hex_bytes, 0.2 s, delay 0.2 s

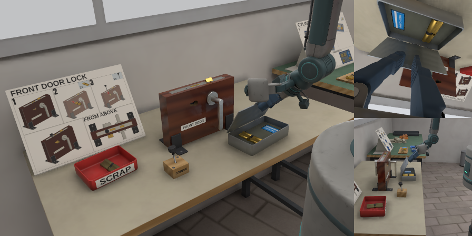R 267 455 979, -42 70 57, -81 0 -59, 19. Camera 1379, -3 44 90, 100 7 0

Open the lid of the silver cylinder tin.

73E7FB8B0800800800C89
